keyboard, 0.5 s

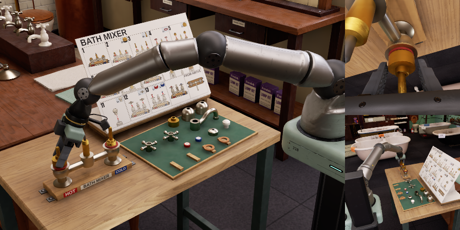R -342 749 1161, -44 88 -16, 35 0 -94, 47. Base. Camera 1680, -1 47 89, 100 1 0

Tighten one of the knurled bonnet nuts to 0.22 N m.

> q18 x11
